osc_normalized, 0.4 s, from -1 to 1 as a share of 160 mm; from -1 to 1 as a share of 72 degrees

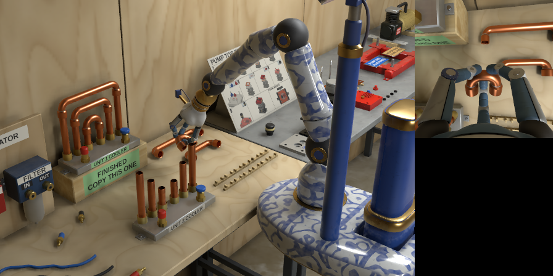R 567 70 120, 51 9 -86, -44 -83 -35, 18, tips 0 -13 145, 12 7 144, -21 11 147. Base. Camera -665 1375 1053, 57 -67 -47, -76 -65 0

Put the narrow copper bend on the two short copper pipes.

[0.010, 0.562, 0.218, 0.116, -0.208, -0.020, 0.96, -0.006, -0.001, 0.003, 0.001, 0.007, 0.000, 0.007, 0.004, -0.006, 0.000, 0.000, 0.000]
